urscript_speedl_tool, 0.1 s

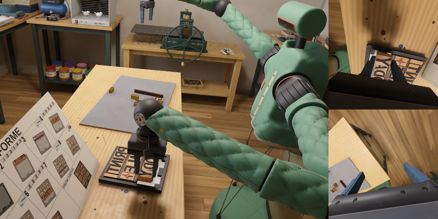R -85 352 1812, 0 100 0, 39 0 92, 110. L -9 591 669, 0 100 0, -99 0 16, 44. Base. Camera 652, 4 48 88, 100 -8 0

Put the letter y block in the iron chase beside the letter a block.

speedl(in_tool([0.000, 0.000, 0.000, 0.00, 0.00, 0.00]), a=5) # right
rq_move(0) # right
speedl(in_tool([-0.002, 0.003, 0.020, 0.00, 0.00, 0.00]), a=5) # left
rq_move(168) # left
set_base([0.000, 0.000, 0.00])
